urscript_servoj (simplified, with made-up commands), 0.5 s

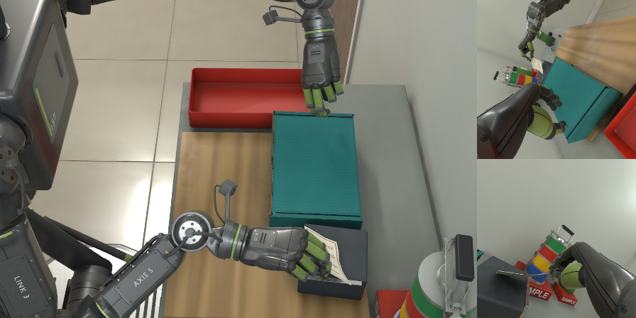R joints 15 31 -21 119 -24 -58 52, 569 -260 159, 72 -16 -68, 66 -15 74, 0, tips 16 45 123, 23 54 125, 6 50 124, -10 40 59, -21 40 53. L joints 77 33 -69 67 107 -70 -84, 601 133 149, 35 -9 -93, 24 97 0, 30, tips 15 -24 125, 24 -69 125, 6 -69 125, -10 -40 66, -21 -39 60. Torso joints 458. Camera 440 -790 1086, -1 63 -77, 100 2 0
right: servoj([0.2676, 0.5337, -0.3733, 2.0786, -0.4201, -1.0068, 0.9158])
right: rq_move(255)
right: set_thumb([0.016, 0.045, 0.123])
right: set_index([0.023, 0.054, 0.125])
right: set_middle([0.006, 0.050, 0.124])
right: set_ring([-0.010, 0.040, 0.059])
right: set_little([-0.021, 0.040, 0.053])
left: servoj([1.3490, 0.5832, -1.2081, 1.1667, 1.8594, -1.2303, -1.4681])
left: rq_move(175)
left: set_thumb([0.015, -0.024, 0.125])
left: set_index([0.024, -0.069, 0.125])
left: set_middle([0.006, -0.069, 0.125])
left: set_ring([-0.010, -0.040, 0.066])
left: set_little([-0.021, -0.039, 0.060])
set_torso([0.458])

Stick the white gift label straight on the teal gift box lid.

right: servoj([0.6769, 0.5085, -0.4291, 2.0381, 0.2407, -1.3838, 0.6122])
right: set_thumb([0.016, 0.049, 0.122])
right: set_index([0.023, 0.052, 0.124])
right: set_middle([0.006, 0.049, 0.124])
right: set_ring([-0.010, 0.042, 0.058])
left: servoj([1.3477, 0.5830, -1.2082, 1.1657, 1.8594, -1.2294, -1.4697])
left: set_middle([0.006, -0.068, 0.125])
